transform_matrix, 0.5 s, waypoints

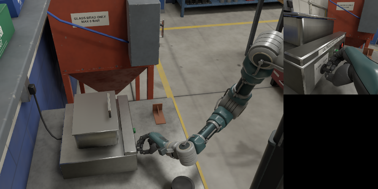R 322 -488 52, 32 -59 -74, -55 -75 37, 12, tips 15 35 124, 23 66 125, 6 60 125, -10 40 65, -21 39 59. Camera 935 -21 959, -62 -47 -62, -60 80 -1
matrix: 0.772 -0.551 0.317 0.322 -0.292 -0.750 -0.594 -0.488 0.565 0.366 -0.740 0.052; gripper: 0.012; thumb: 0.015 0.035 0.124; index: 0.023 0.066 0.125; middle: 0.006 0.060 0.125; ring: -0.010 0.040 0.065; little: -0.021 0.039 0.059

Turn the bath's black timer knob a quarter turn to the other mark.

matrix: 0.565 -0.601 0.565 0.320 -0.504 -0.794 -0.340 -0.491 0.653 -0.093 -0.752 0.050; gripper: 0.000; thumb: 0.020 0.069 0.107; index: 0.022 0.049 0.119; middle: 0.005 0.044 0.117; ring: -0.010 0.040 0.060; little: -0.020 0.040 0.055
